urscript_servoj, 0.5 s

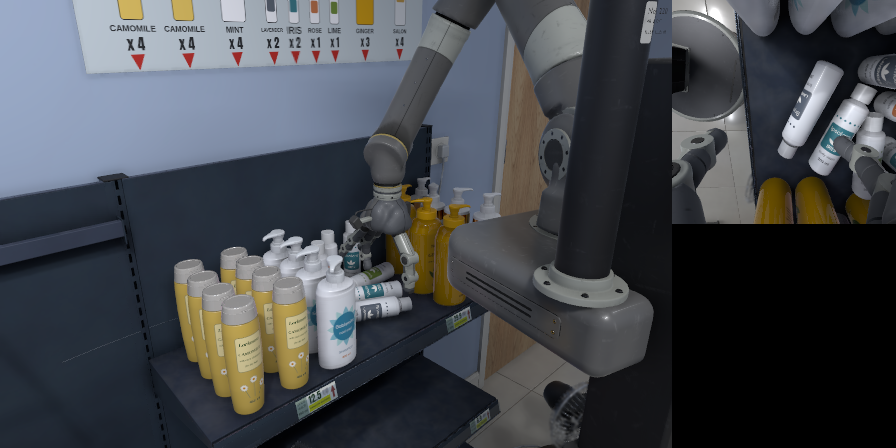R joints 15 38 28 125 -47 30 25, 484 75 140, 1 1 -100, 98 20 1, 116, tips 0 -74 176, 30 125 157, 0 65 178, -30 125 157. Torso joints 892. Base. Camera -368 568 601, 86 -38 -33, -41 -91 -3
servoj([0.2656, 0.6601, 0.4864, 2.1780, -0.8285, 0.5187, 0.4444])
rq_move(60)
set_thumb([0.000, -0.074, 0.176])
set_index([0.030, 0.125, 0.157])
set_middle([0.000, 0.065, 0.178])
set_ring([-0.030, 0.125, 0.157])
set_torso([0.892])
set_base([0.000, 0.000, 0.0000])

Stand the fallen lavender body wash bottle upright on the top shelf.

servoj([0.3849, 0.7092, 0.5745, 2.1844, -0.9868, 0.5598, 0.0410])
rq_move(122)
set_thumb([0.000, -0.058, 0.176])
set_index([0.030, 0.124, 0.157])
set_middle([0.000, 0.042, 0.178])
set_ring([-0.030, 0.125, 0.158])
set_base([0.000, 0.000, 0.0001])
